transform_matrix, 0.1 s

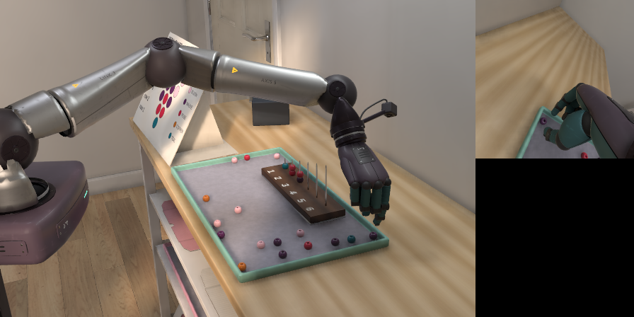R 704 74 56, 0 0 -100, 37 -93 0, 12, tips 15 28 125, 15 66 126, 6 43 74, -10 40 66, -21 39 60. Camera 521 -921 598, -6 92 -39, 100 4 -5
matrix: 0.930 0.369 0.002 0.704 0.369 -0.930 0.002 0.074 0.003 -0.001 -1.000 0.056; gripper: 0.012; thumb: 0.015 0.028 0.125; index: 0.015 0.066 0.126; middle: 0.006 0.043 0.074; ring: -0.010 0.040 0.066; little: -0.021 0.039 0.060

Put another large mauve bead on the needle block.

matrix: 0.931 0.364 0.002 0.704 0.364 -0.931 0.003 0.073 0.003 -0.002 -1.000 0.051; middle: 0.006 0.044 0.074; little: -0.021 0.039 0.059
